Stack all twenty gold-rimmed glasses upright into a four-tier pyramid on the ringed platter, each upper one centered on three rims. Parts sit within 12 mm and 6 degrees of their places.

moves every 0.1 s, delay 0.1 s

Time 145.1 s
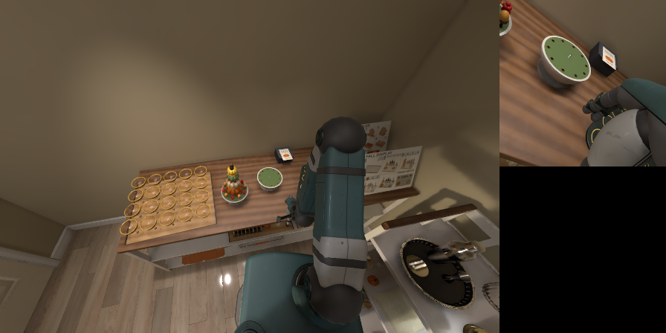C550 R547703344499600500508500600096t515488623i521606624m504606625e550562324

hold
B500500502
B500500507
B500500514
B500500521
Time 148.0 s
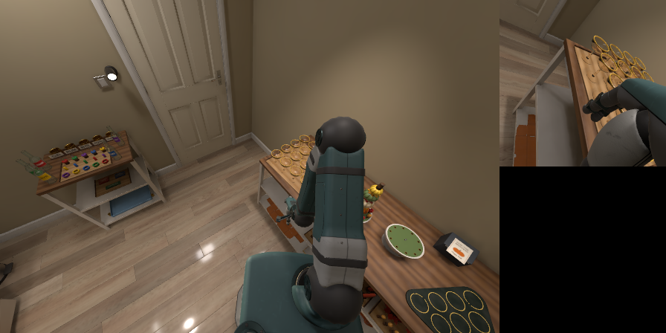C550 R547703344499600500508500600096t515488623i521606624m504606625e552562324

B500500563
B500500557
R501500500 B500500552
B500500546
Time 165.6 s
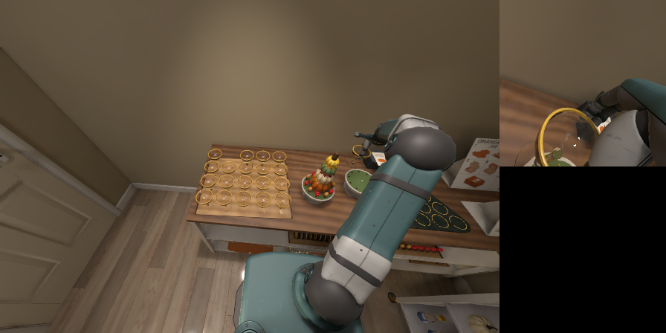C550 R644649397500600500560500580075t515502625i521594626m504591625e583558308

R544500462500509500500
R543500461500509500500
R541501459500509500500
R540502458500509500500
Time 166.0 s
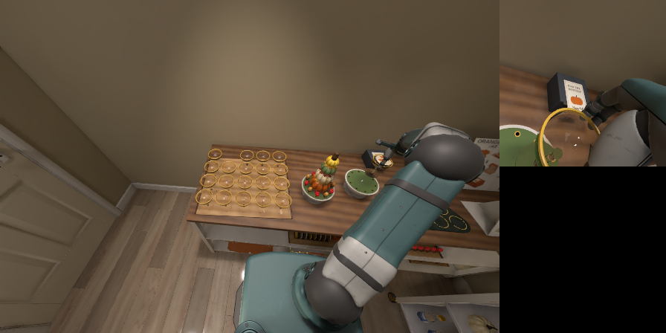C550 R663649381500600500571500571075t515502625i521594626m504591625e589557302

R540501458500509499500
R539501457500509499500
R539502457500510500500
R539503457500510500500
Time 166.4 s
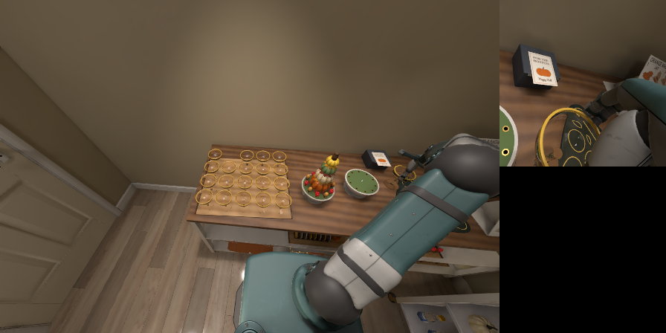C550 R679650363500600500580500560075t515502625i521594626m504591625e596558296

R538509458500509500500
R536517460500508500500
R532528464500507500500
R527537470500506500500
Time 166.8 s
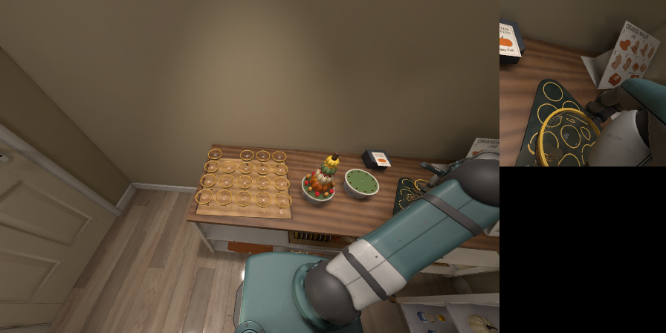C550 R695657347500600500587500549075t515502625i521594626m504591625e604563291

R519545478500504499500
R513548485500503499500
R507541491
R502530496
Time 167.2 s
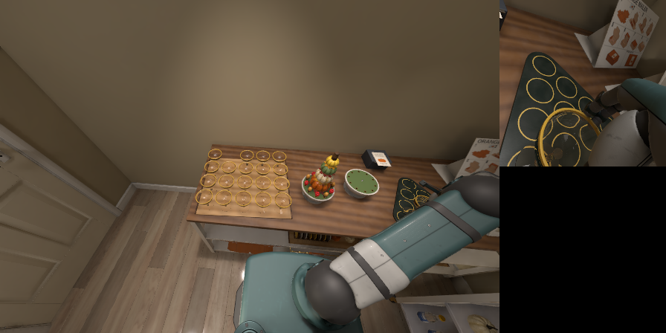C550 R701677340500600500589500545075t515502625i521594626m504591625e612574291

R500515499
hold
hold
hold
hold
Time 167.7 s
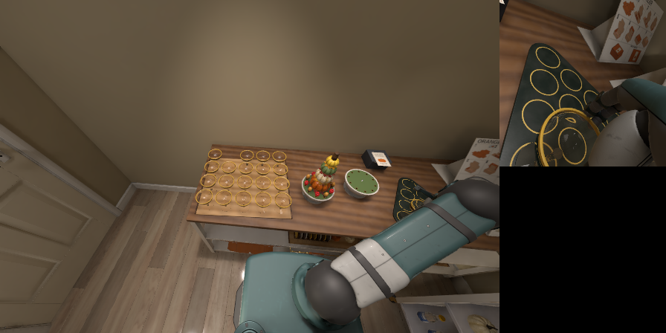C550 R701681340500600500589500545075t515502625i521594626m504591625e613577292

R500506500
R500511499
R499513499
R499511500
